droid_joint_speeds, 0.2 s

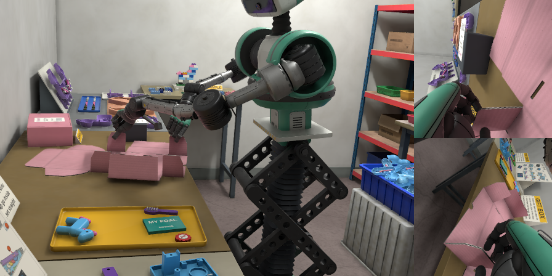R joints -7 74 -17 137 60 -40 -40, 354 -176 55, 37 -7 -93, 17 98 0, 14, tips 17 27 106, 17 68 107, 7 43 74, -10 40 66, -22 39 60. L joints 63 -6 -71 55 57 -35 -61, 579 -224 55, 63 -13 -77, 19 98 -1, 14, tips 17 -27 106, 17 -68 107, 6 -44 74, -10 -40 66, -21 -39 60. Torso joints 257. Base. Camera 546 1434 495, -18 -95 -25, -98 17 6

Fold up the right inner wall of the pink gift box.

[-0.01, 0.00, 0.00, 0.01, -0.01, 0.00, 0.01, 0.91, 0.000, 0.025, 0.000, 0.004, -0.022, -0.002, 0.000, 0.000, 0.000, 0.000, 0.000, 0.000, 0.000, 0.000, 0.000, 0.00, 0.01, 0.00, 0.02, -0.01, 0.00, 0.01, 0.91, 0.005, -0.020, 0.000, 0.007, 0.025, 0.001, 0.000, 0.000, 0.000, 0.000, 0.000, 0.000, 0.000, 0.000, 0.000, 0.000, 0.000, 0.000, 0.00]
